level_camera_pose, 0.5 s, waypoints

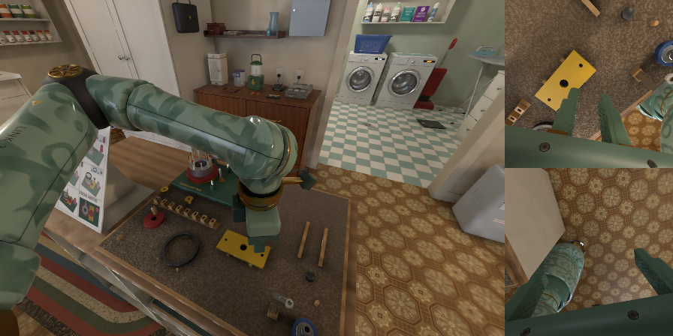R 447 237 23, 0 100 -1, 91 0 -41, 110. L 12 340 215, 0 100 1, 9 1 -100, 26. Base. Camera 469, 0 60 80, 100 0 0
R612559256500600499591500459110 L503585304500600501509501400026 B500500500

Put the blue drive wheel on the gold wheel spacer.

L524589273500600500509500400026
